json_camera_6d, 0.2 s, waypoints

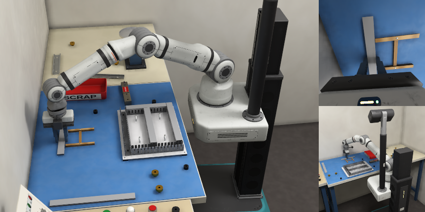R -377 126 1730, 0 82 57, 99 -6 10, 24. Base. Camera 1959, 0 -82 -57
{"arm": {"position": [-0.377, 0.126, 1.730], "rotation": [-0.116, -0.567, 0.816, 0.993, -0.063, 0.097], "gripper": 0.024}, "base": [0.000, 0.000, 0.000]}

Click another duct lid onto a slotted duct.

{"arm": {"position": [-0.375, 0.099, 1.711], "rotation": [-0.116, -0.566, 0.816, 0.993, -0.062, 0.098], "gripper": 0.000}, "base": [0.000, 0.000, 0.000]}
